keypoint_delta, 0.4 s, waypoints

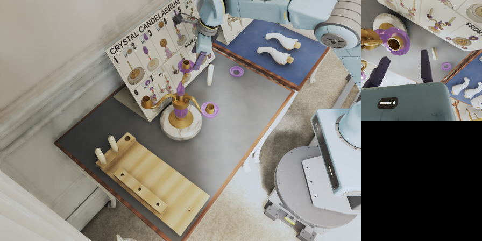R 44 673 721, -32 95 -3, 0 3 100, 72. Camera 878, -1 84 55, 100 1 0

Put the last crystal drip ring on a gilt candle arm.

R620579556474498523508495519
